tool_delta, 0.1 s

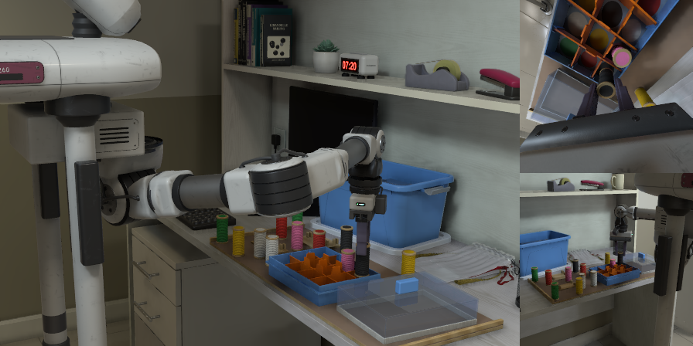R 224 469 1415, 1 100 0, 28 0 96, 30. Base. Camera 579, 0 22 98, 100 -1 0

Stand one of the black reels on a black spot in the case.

R501501521500500500497
